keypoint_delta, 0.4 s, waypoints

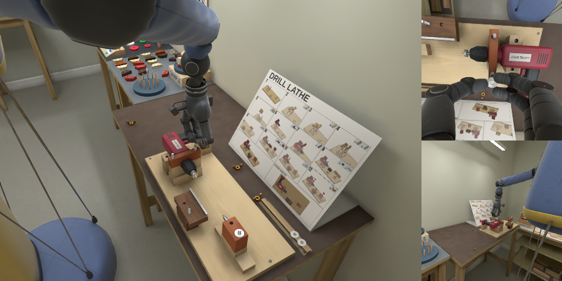R -38 590 729, 1 100 0, -48 1 88, 8, tips 0 -18 159, 15 12 160, -15 12 161. Base. Camera 749, 0 63 78, 100 0 0

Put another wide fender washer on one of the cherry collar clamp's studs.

R499503500498500504502500496t500501500i500499500m500499500 B500500500
